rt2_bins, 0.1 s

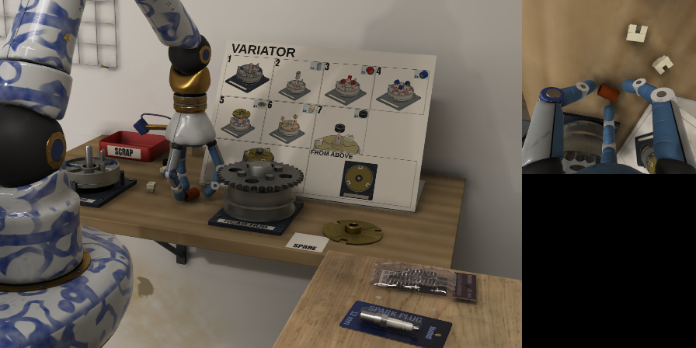R 463 52 23, 0 -1 -100, 100 2 0, 45, tips 0 -31 147, 27 15 147, -27 15 147. Base. Camera -496 -750 473, 79 53 -32, 57 -82 3

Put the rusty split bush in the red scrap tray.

0 128 128 127 128 128 128 193 128 129 128 127 128 128 129 128 128 128 128 128
